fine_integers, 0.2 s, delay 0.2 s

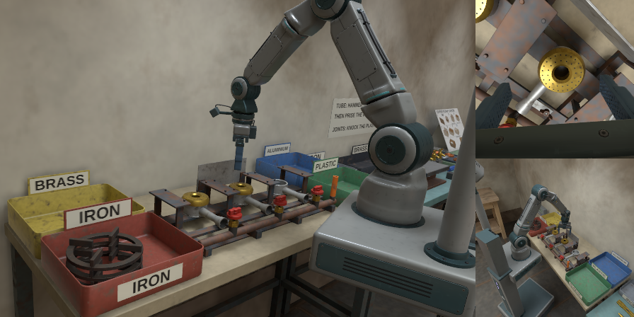R 522 -109 136, 1 0 -100, 46 -89 1, 100. Base. Camera -30 960 470, 44 -86 -26, -87 -48 9
52232,-10939,13644,30476,7407,102,10024,0,0,0

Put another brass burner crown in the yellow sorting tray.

51270,-12567,10337,30457,7407,30,10024,2,0,2
